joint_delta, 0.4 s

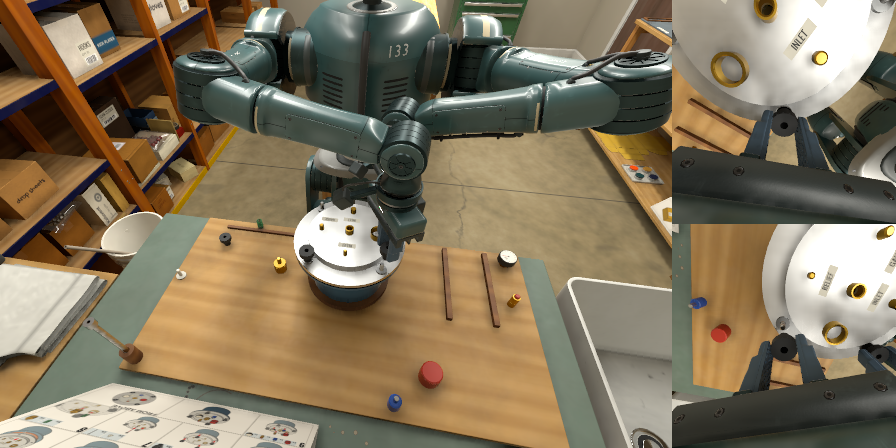R joints 102 0 -99 84 -77 82 143, 411 83 227, -1 0 -100, -88 -48 1, 29. L joints 107 29 -108 137 -87 73 -141, 265 80 189, 0 0 -100, -91 -41 0, 28. Torso joints 486. Base. Camera 774 51 676, -67 -12 -74, -16 99 -1

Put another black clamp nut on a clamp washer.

R500500500500500500500495 L498501502500499502452490 B500500500
